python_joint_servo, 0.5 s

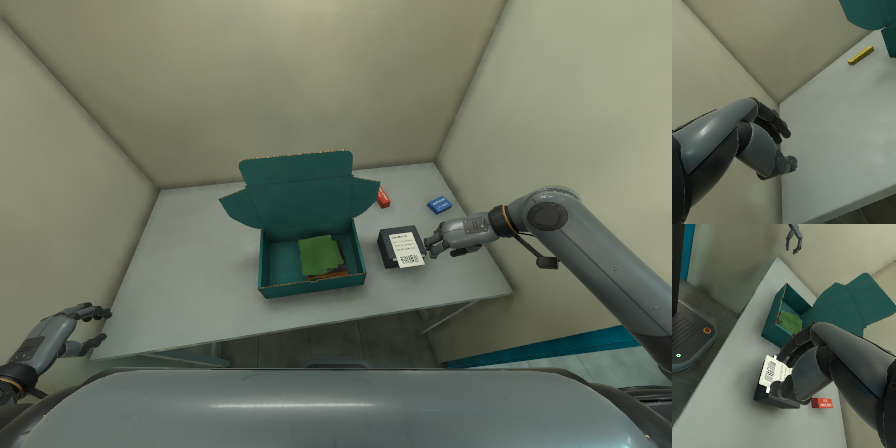R joints -16 63 8 135 92 -75 -58, 389 -268 187, 13 -1 -99, 7 100 0, 32, tips 17 22 123, 26 71 125, 6 71 124, -13 40 66. L joints -67 27 35 129 83 -24 -34, 230 544 121, 35 7 -93, -92 -18 -36, 29, tips 17 -24 123, 26 -70 124, 6 -70 124, -15 -70 121. Torso joints 754. Base. Head 0 54. Camera 123 0 679, 58 0 -81, 0 -100 0
right.servo_j([-0.272, 1.097, 0.142, 2.348, 1.608, -1.305, -1.008])
right.gripper.move(0.032)
right.move_thumb(0.017, 0.022, 0.123)
right.move_index(0.026, 0.071, 0.125)
right.move_middle(0.006, 0.071, 0.124)
right.move_ring(-0.013, 0.040, 0.066)
left.servo_j([-1.165, 0.471, 0.607, 2.250, 1.450, -0.419, -0.599])
left.gripper.move(0.029)
left.move_thumb(0.017, -0.024, 0.123)
left.move_index(0.026, -0.070, 0.124)
left.move_middle(0.006, -0.070, 0.124)
left.move_ring(-0.015, -0.070, 0.121)
torso.move(0.754)
base.move(0.000, 0.000, 0.000)
head.move(0.001, 0.949)

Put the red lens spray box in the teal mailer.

right.servo_j([-0.281, 1.095, 0.150, 2.348, 1.609, -1.305, -1.011])
right.gripper.move(0.033)
right.move_ring(-0.013, 0.041, 0.066)
left.servo_j([-1.160, 0.456, 0.620, 2.265, 1.539, -0.477, -0.715])
left.gripper.move(0.030)
base.move(0.032, 0.001, 0.064)
